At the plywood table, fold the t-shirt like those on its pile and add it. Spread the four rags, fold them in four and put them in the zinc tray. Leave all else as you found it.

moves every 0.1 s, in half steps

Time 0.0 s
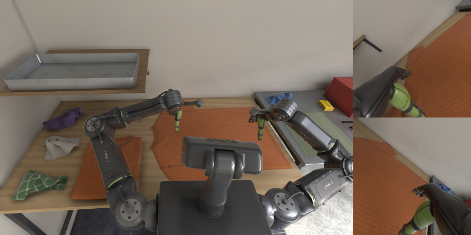C540 R597652412500600500497500600096t515488623i521606624m504606625r487607622l472604602e653642350 L505651420500600500502500400096t515512623i521394624m504394625r487393622l472396602e433624378

R499498499 L499498499
B498498500
B492492501
B484485502
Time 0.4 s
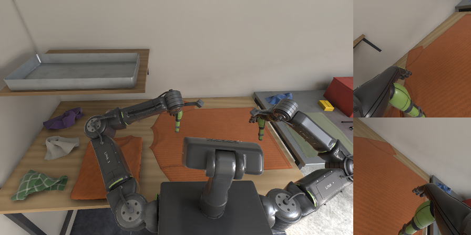C540 R598652410500600500497500600096t515488623i521606624m504606625r487607622l472604602e655642349 L506651419500600499502499400096t515512623i521394624m504394625r487393622l472396602e434624376

B477477502
R505496491 L505494491 B470470502
B464464503
B459460504
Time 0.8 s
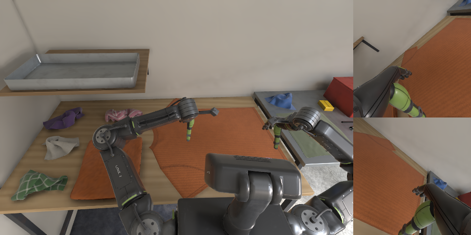C540 R612652397500600500496500600096t515488623i521606624m504606625r487607622l472604602e667642337 L519651404500600500503500400096t515512623i521394624m504394625r487393622l472396602e446624363

B456456504
B454454504
B453453504
B453453504
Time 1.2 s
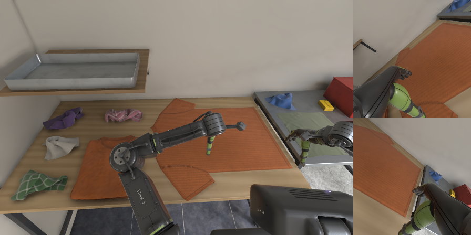C540 R632652378499600500495500600096t515488623i521606624m504606625r487607622l472604602e687642320 L539651385500600500504500400096t515512623i521394624m504394625r487393622l472396602e465624343

B454455504
B457457504
B461462503
B467467503
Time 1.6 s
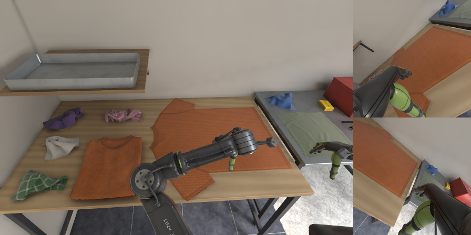C540 R649652362499600500494500600096t515488623i521606624m504606625r487607622l472604602e705642304 L557651367499600500505500400096t515512623i521394624m504394625r487393622l472396602e484624325

B473474502
B481481502
B488488501
hold
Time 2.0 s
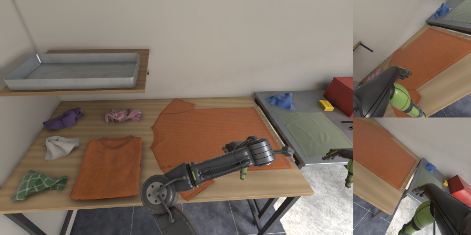C540 R656652355499600501493499600096t515488623i521606624m504606625r487607622l472604602e714642296 L564651360499600500506500400096t515512623i521394624m504394625r487393622l472396602e493624315

hold
hold
hold
hold
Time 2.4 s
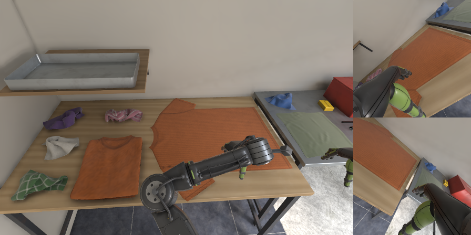C540 R656652356500600500493500600096t515488623i521606624m504606625r487607622l472604602e714642296 L563651361500600500506500400096t515512623i521394624m504394625r487393622l472396602e493624315

hold
hold
hold
R493504505t500502500i500499500r500499500l500499500 L489506498500498500500t500498500i500501500r500501500l500501500
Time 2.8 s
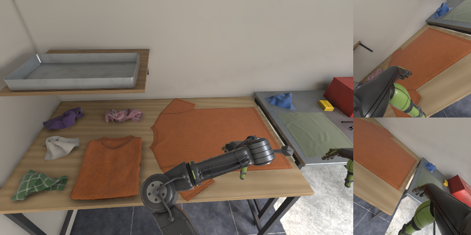C540 R656652356499600500493500600096t515488623i521606624m504606625r487607622l472604602e715642296 L563651360500600500506500400096t515512623i521394624m504394625r487393622l472396602e493624316

R491512513t500507502i500497501m500498500r500496500l500497502 L480514496500494500500t500493502i500503501m500502500r500504500l500503502
R487522521i500496501m500495500l500498501 L470524495500490500500i500504501m500505500l500502501
R483528528t500503501i500495501m500495500r500495500l500498501 L463530494500488500500t500497501i500505501m500505500r500505500l500502501
R481532531i500498500m500501500l500497501 L460532494500488500500i500502500m500499500l500503501
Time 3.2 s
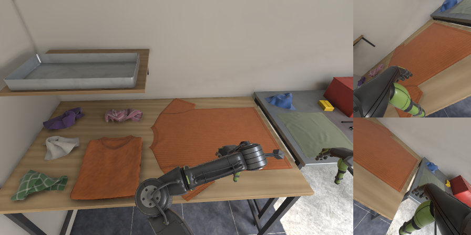C540 R653658361500600500493500600092t515494625i521600626m504602625r488601622l473599605e713644299 L557657360499600500513500401092t515506625i521400626m504398625r488399622l473401605e489627314

R481532531t500506501i500497501m500500501r500495500l500498501 L458534493500486500500t500494501i500503501m500500501r500505500l500502501
R482532529t500503500i500497500m500495500r500497500 L458534493500486500500t500497500i500503500m500505500
R483530531t500502499i500496500m500493500r500495500l500499501 L458534493500488500500t500498499i500504500m500504500r500505500l500501501
R483532531t500500499m500496499 L460534494500488500500t500500499m500504499
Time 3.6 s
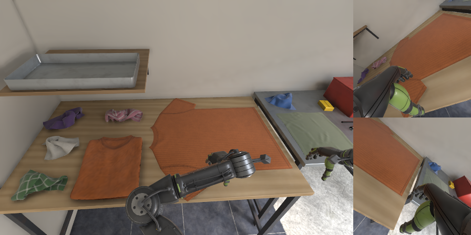C540 R650665368500600500493500600084t515498625i521596626m504597625r488596622l473596607e711646303 L548665359500600500523500403085t515502625i521404626m504401625r488404622l473404607e483631310

R483532531t500502500i500497500m500496500r500495500l500497501 L459532495500486500500t500498500i500503500m500505500r500505500l500503501
R483532531t500504500i500496500m500495500 L460532494500486500500t500496500i500504500
R481532531t500504500m500495500r500495500l500496502 L460534494500488500500m500505500r500505500l500504502
R482532529t500503500i500497500m500495500 L460534494500488500500t500497500i500503500m500505500
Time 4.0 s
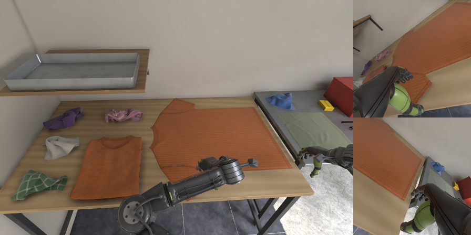C540 R646673375500600500493500600075t515502625i521592626m504592625r488590622l473592608e707649307 L540672358500600500532500405076t515498625i521408626m504407625r488410622l473408608e478636306

R483530531t500504500i500496500m500495500r500495500l500496501 L460534494500486500500t500496500i500504500m500505500r500505500l500504501e477512477
R483530531m500495500l500497501 L460534494500486500500m500505500l500503501
R483532531t500503500i500496500m500495500r500495500l500496500 L460532494500488500500t500497500i500504500m500505500r500505500l500504500
R483532531t500503500i500496500m500495500l500497500 L460534494500488500500t500497500i500504500m500505500
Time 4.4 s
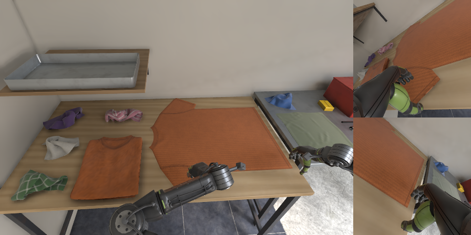C540 R643680383500600500493500600066t515505625i521587626m504586625r488585622l473587609e704652312 L531680357500600500541499409067t515495625i521413626m504414625r488415622l473413609e473639301

R483530531t500504500i500496500m500495500r500497500l500497500 L463532494501488501500t500496500i500504500m500505500r500503500l500503500
R487526523i500496500m500497500r500498500 L470526495501490501500i500504500r500502500
R491516516t500504500i500497500 L477518496500492500500t500496500i500503500
R495508506t500502500i500499500m500499500 Lt500499500i500500499
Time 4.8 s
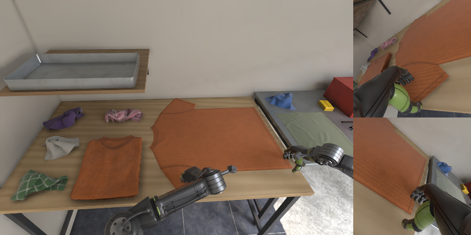C540 R640685388500600500494500600058t515510625i521583626m504582625r488583622l473585609e700655315 L525685357500600500548500412058t515490625i521417626m504418625r488417622l473415609e470643297

R499502501t500508500i500496500m500497500 L497500497t500493500i500503500m500503500
Rt500502500i500499500m499500500 Lt500498500i500501500m500501500
Rt500504500i500497500m500499500 Lt500495500i500504500m500501500
Rt500498500i500501500m500502500 Lt499501500i500499500m500499500
Rm500501500 Li500499500
R500496497
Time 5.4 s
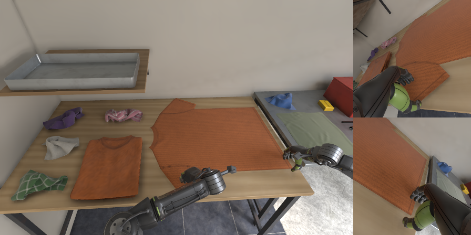C540 R640685388500600500494500600054t515513625i521581626m504582625r488582622l473585609e700655315 L525685357500600500548500412053t515487625i521419625m504419625r488417622l473415609e469643297

R501494496 L501496499
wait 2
L499498499
hold
R500500500 L499500499
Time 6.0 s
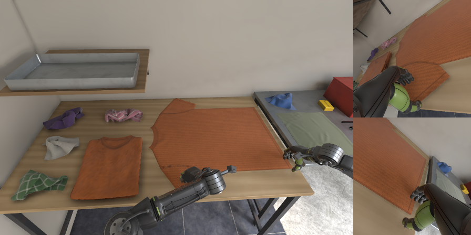C540 R640685388500600500494500600055t515512625i521581626m504582625r488582622l473585609e700655315 L525685357500600500548500412054t515488625i521418625m504419625r488417622l473415609e470643297

R500504503 L500504497500498500500
R499512507 L501512499
R501518511 L501518499500498500500
R501520514 L500520500500496500500
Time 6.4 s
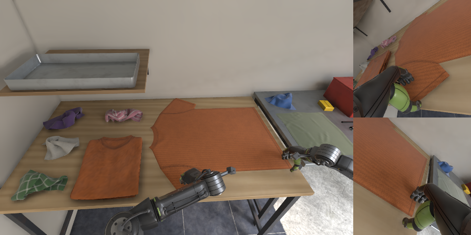C540 R640688390500600500494500600055t515512625i521581626m504582625r488582622l473585609e699656316 L525688357500600500549500413054t515488625i521418625m504418625r488417622l473415609e470644297

R501520514 L500520500
R499518510 L499518499500498500500
R500514508 L500514497
R500510506 L500508497500498500500
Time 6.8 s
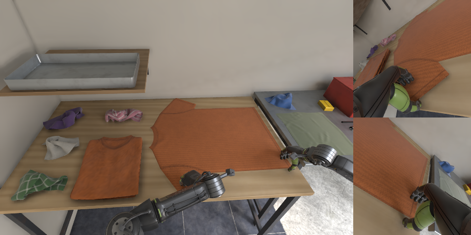C540 R640691392500600501494499600053t515512625i521580625m504580625r488582622l473585609e698657316 L525691357500600500550500414055t515488625i521418625m504418625r488417622l473415609e470646298

L501506499500498500500
Ri501502500m500503501
Ri501503500
hold
Ri500503500m501504501
Ri500503500
Rt500502500i500499500m500500501r500493500l500492500 Lt500498499i500501500r500506500l500506500
